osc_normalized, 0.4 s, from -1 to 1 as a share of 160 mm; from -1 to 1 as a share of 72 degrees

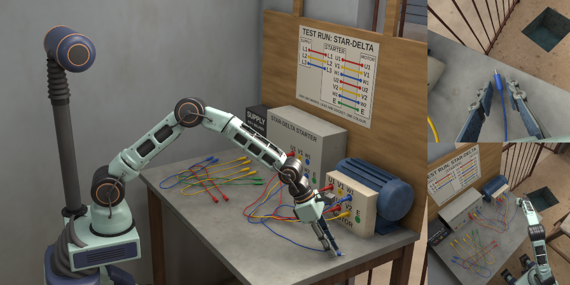R 657 -335 25, 39 -31 -87, -63 -78 -1, 28. Base. Camera -121 -1508 949, 29 87 -38, 95 -32 -1

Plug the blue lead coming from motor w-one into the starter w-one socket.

[0.001, 0.000, -0.002, 0.000, 0.000, 0.000, 1.00, 0.000, 0.000, 0.000]
